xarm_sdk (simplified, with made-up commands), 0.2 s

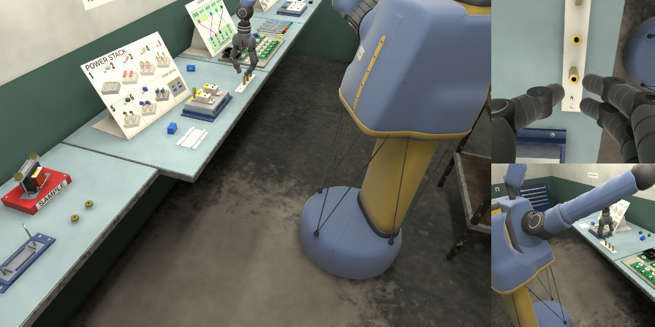R 582 -329 908, 0 1 -100, -90 44 0, 18, tips 0 -21 177, 15 20 178, -15 19 178. Base. Camera 752 1184 1579, -10 -77 -63, -99 11 3
arm.set_servo_cartesian([581.5, -329.1, 908.1, 179.7, 0.3, -115.8])
arm.set_gripper_position(101)
arm.move_thumb(0.0, -21.3, 176.7)
arm.move_index(15.2, 19.6, 178.1)
arm.move_middle(-15.2, 19.0, 178.1)
base.move(0.0, 0.0, 0.0)

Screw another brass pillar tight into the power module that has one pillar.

arm.set_servo_cartesian([581.4, -330.1, 897.7, 179.7, 0.3, -115.9])
arm.set_gripper_position(100)
arm.move_thumb(0.0, -21.4, 176.7)
arm.move_index(15.2, 19.9, 178.4)
arm.move_middle(-15.2, 18.6, 177.9)
base.move(0.1, 0.0, 0.0)
